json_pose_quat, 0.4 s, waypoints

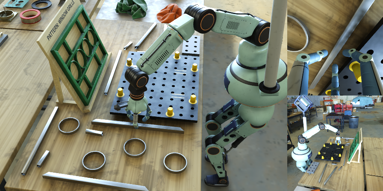R 474 411 36, 1 0 -100, 0 -100 0, 46, tips 0 -31 146, 27 15 146, -27 15 146. Base. Camera 292 1416 1098, 11 -74 -67, -99 -14 -1
{"arm": {"position": [0.474, 0.411, 0.036], "rotation": [0.001, -1.000, 0.000, -0.003], "gripper": 0.046, "thumb": [0.000, -0.031, 0.146], "index": [0.027, 0.015, 0.146], "middle": [-0.027, 0.015, 0.146]}, "base": [0.000, 0.000, 0.000]}

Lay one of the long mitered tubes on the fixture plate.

{"arm": {"position": [0.474, 0.412, 0.017], "index": [0.027, 0.016, 0.146]}}
